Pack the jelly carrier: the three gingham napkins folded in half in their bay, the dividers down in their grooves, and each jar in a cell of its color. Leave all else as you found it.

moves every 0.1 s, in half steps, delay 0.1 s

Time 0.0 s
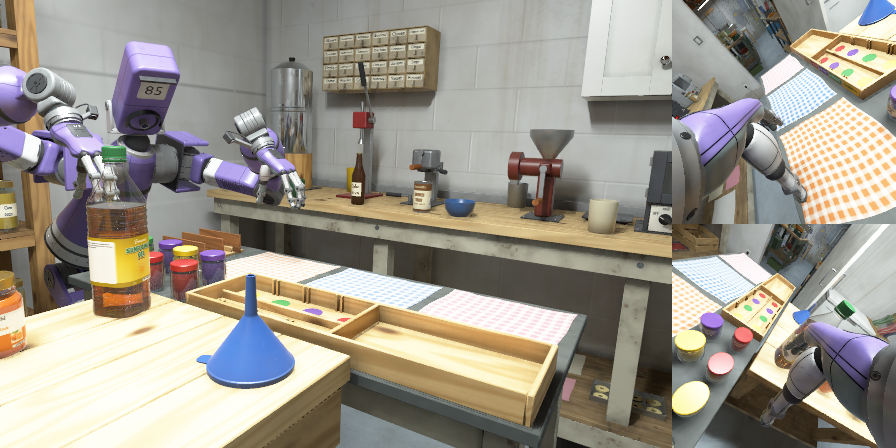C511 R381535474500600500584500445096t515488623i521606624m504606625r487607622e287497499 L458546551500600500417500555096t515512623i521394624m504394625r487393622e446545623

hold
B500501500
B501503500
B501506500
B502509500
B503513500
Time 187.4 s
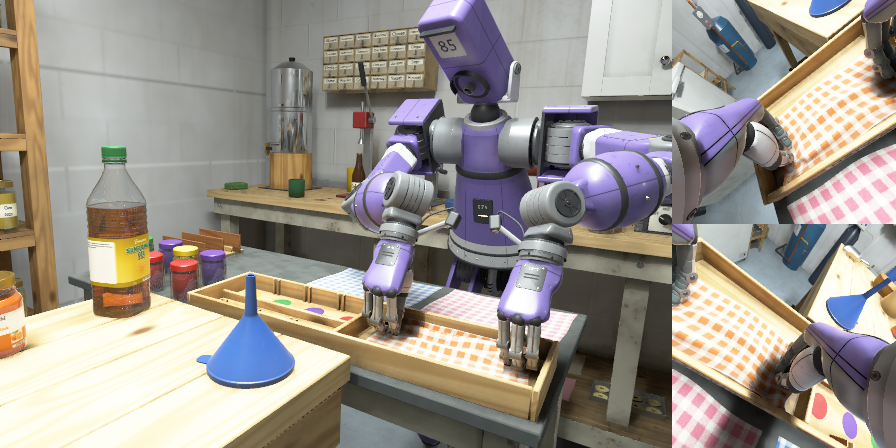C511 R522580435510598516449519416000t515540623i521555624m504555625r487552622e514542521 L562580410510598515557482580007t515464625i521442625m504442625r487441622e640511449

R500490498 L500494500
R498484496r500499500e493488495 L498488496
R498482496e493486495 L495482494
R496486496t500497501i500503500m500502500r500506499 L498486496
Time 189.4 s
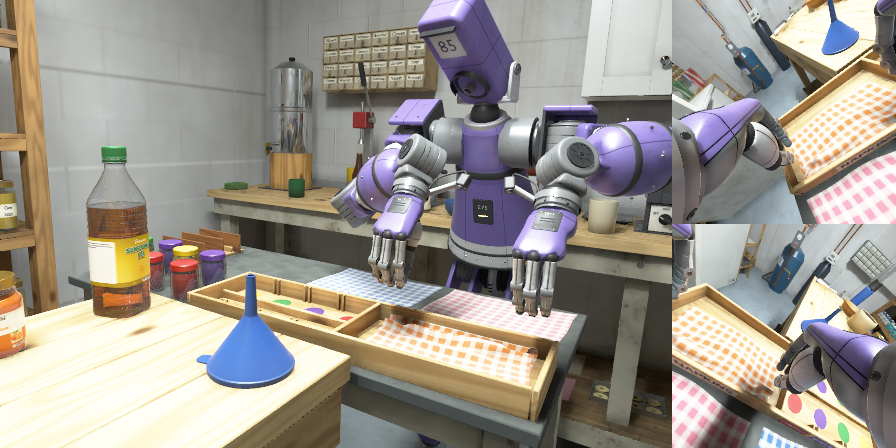C511 R524561439500600500448500414008t515536625i521558625m504558626r487559622e508542524 L565561412501600500558500582008t515465625i521442626m504442625r487441622e652505451

L500500500500500502500
R500500500
L500502500500500500500
R500500502t500497500i500502500m500502500r500502500 L500500502t500502500i500497500m500497500r500498500
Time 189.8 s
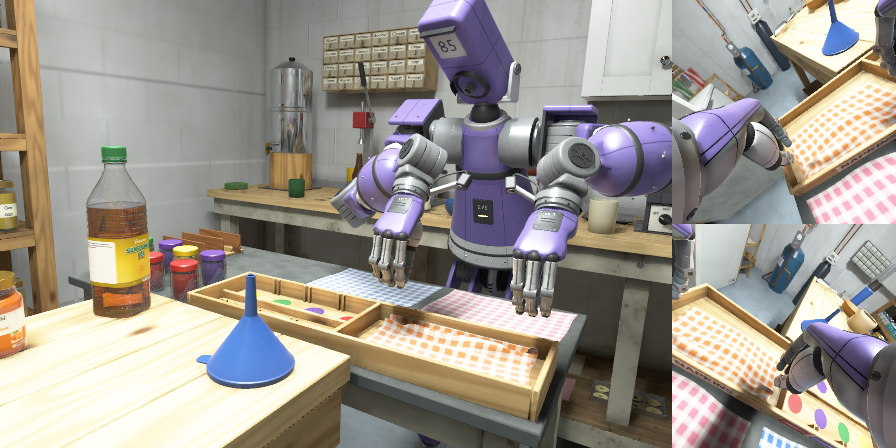C511 R524561439500600500448500414008t515536625i521558625m504558626r487559622e508542524 L565561412500600500558500582008t515465625i521442626m504442625r487441622e653505451

R508500513t500492500i500508500m500508500r500508500e493500505 L509500511t500508500i500492500m500492500r500492500
R519500526t500487500i500513500m500513500r500513500e483498512 L523500524t500513500i500487500m500487500r500487500
R531498541t500483500i500517500m500516500r501512500e474492517 L537500538t500517500i500483500m500483500r501487500
R536498552t500482500i500518500m500518500r501513500e470488520 L544500547t500518500i500482500m500482500r501484500
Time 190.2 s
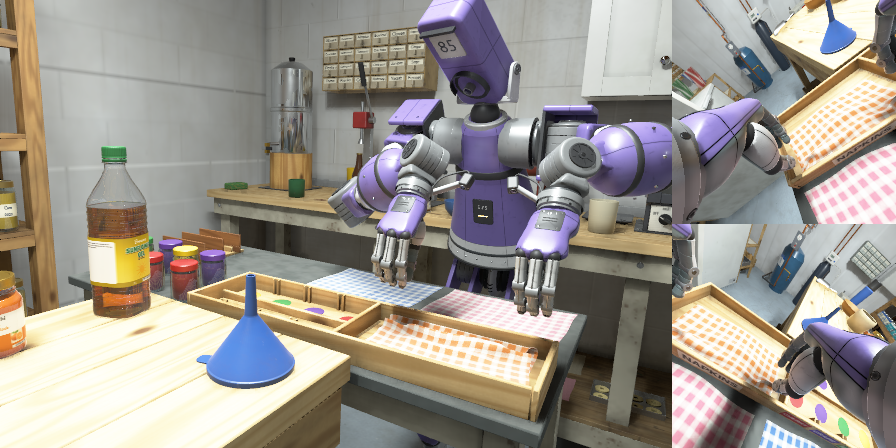C511 R527561444500600500448500414031t515524625i521570625m504570626r487570622e505541526 L569561416500600500558500582032t515477625i521430626m504429625r487429622e657505453

R537502556t500487500r500513500e478498519 L546500551r500487500
R537504556e490510515 L542502552
R538510554e496518517 L542508550
R536516552r500502500 L540516548
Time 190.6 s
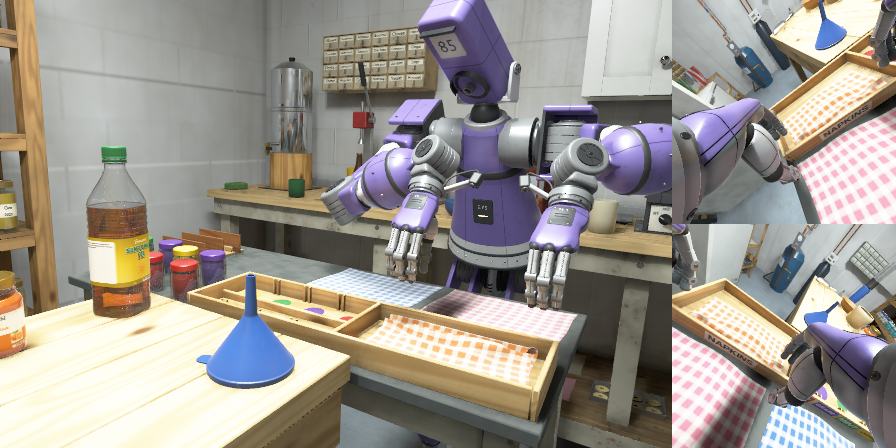C511 R535562455500600499448499414056t515511625i521583625m504583626r487583622e502542530 L578562427500600500558500582057t515489625i521417625m504417625r487417622e667505458

R534526552 L537528546
R534534552 L535536544
R534542550 L535544544
R529546545 L531546541
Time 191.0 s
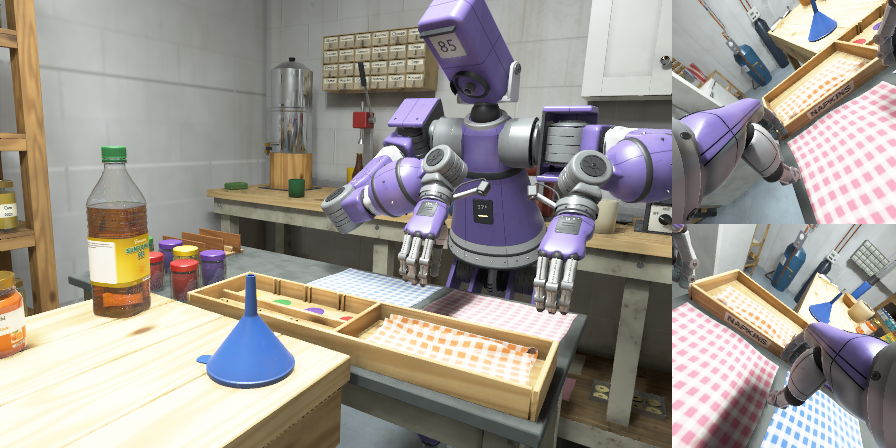C511 R542568466500600499448499414057t515511625i521583625m504583626r488583622e503549535 L586568436500600500558500582057t515489625i521417625m504417625r487417622e675508462

R522542538 L524540533
R517530526 L517530522
R510516513 L507516511
hold
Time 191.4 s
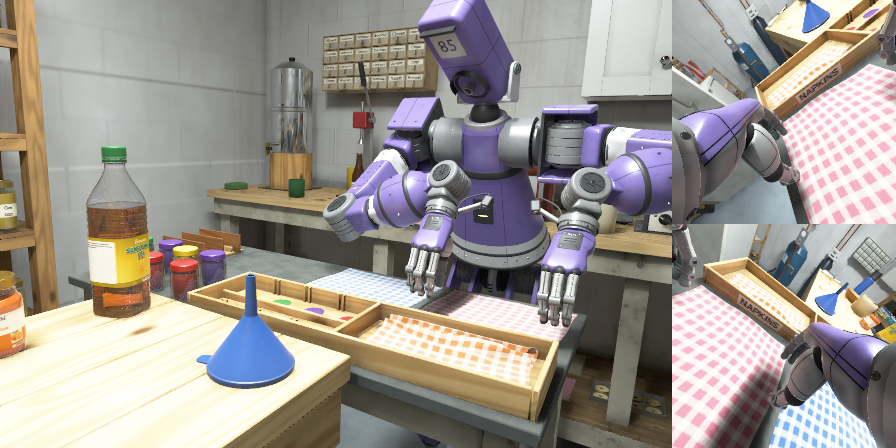C511 R545575472500600500448500414057t515511625i521583625m504583626r488583622e504553539 L589575441500600500558500582057t515489625i521417625m504417625r487417622e678510465

hold
L500500500
R500502500 L500502500
R500508500 L502510500
R498518502 L502518500
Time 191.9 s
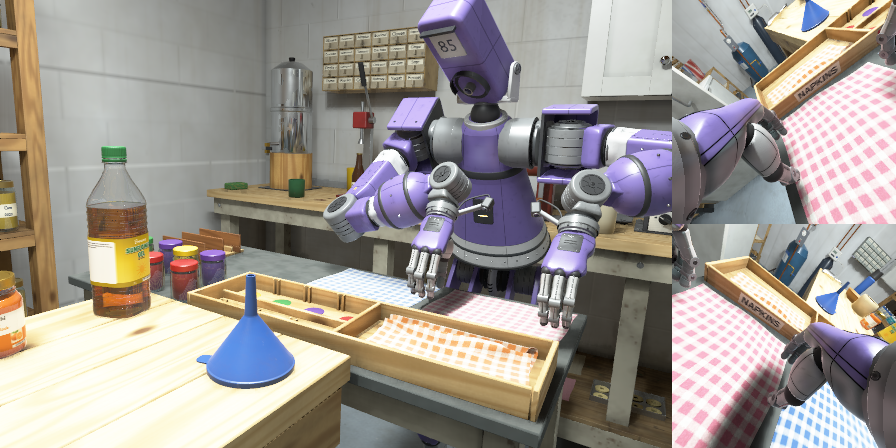C511 R545575472500600500448500414057t515511625i521583625m504583626r488583622e504554539 L590576441500600500558500582057t515489625i521417625m504417625r487417622e678510465

R498526502 L502526500
R498532502e495506511 L502530500
R498528500 L502528500e491502495
R498522500 L500522500
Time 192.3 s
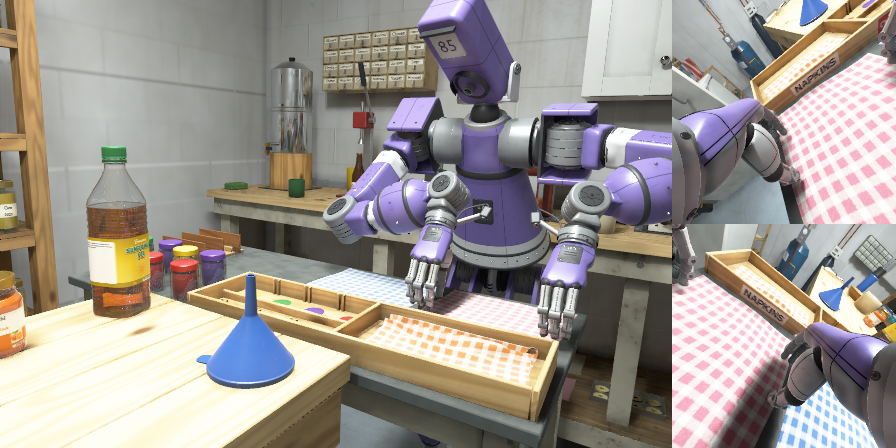C511 R545581472500600500448500414057t515511625i521583625m504583626r488583622e503555541 L590581441500600500557500582057t515489625i521417625m504417625r487417622e677511464

R500514500 L498514500
R500510500 L500510502
hold
hold
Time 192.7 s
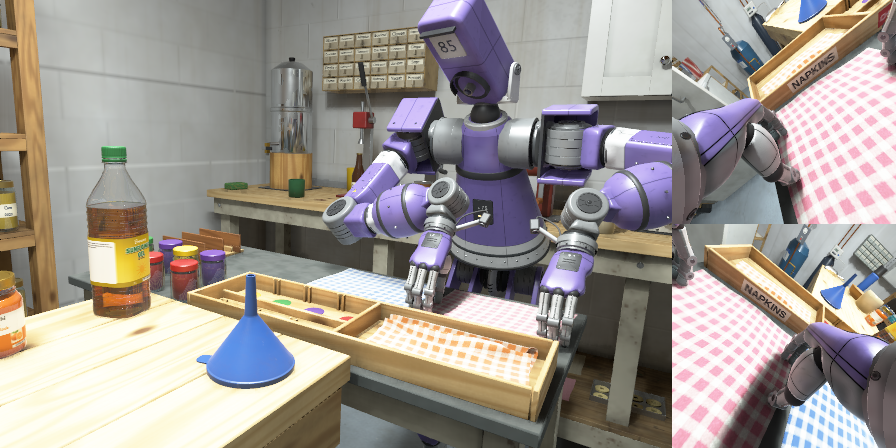C511 R545583472500600500448500414057t515511625i521583625m504583625r488583622e503556542 L590583441500600500558500582057t515489625i521417625m504417625r487417622e676511464

hold
R502502502t500505500i500494500m500494500r500494500 Lt501495500i500505500m500505501r500506500
R502502504t500511500i500488500m500489500r500489500 L502502504t500489500i500511500m500511501r500511500
R505504506t500512500i500488500m500488500r500488500 Lt500488500i500512500m500512500r500512500
R503504506502500500500t500511500i500490500m500489500r500495500 L505504506t500489500i500511500m500513500r500507500
R502504504t500499499i500496500m500494499r500495500 L505504506t500496500i500506500m500507499r500505500
